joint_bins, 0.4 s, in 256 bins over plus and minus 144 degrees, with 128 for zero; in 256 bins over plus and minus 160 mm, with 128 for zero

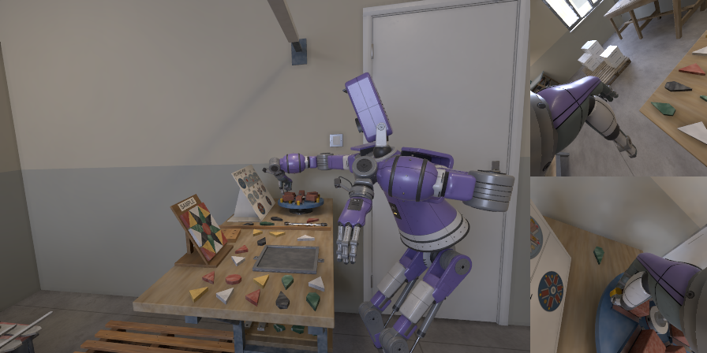R joints 109 77 -82 64 58 -109 122, 374 -662 88, 0 0 -100, -76 -65 0, 2, tips 15 35 124, 16 60 125, 7 45 63, -10 43 56. L joints 133 91 -93 129 59 -95 83, 415 424 158, 0 0 -100, -64 -77 0, 96, tips 15 12 123, 21 -106 124, 4 -106 125, -13 -107 122. Torso joints 395. Base. Camera 726 1174 480, -13 -98 -15, -99 13 -5

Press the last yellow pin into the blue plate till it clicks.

127 128 128 128 128 129 128 0 128 128 128 128 128 128 128 128 128 128 128 128 128 128 128 128 128 128 128 255 128 128 128 128 128 128 128 128 128 128 128 128 128 128 128 128
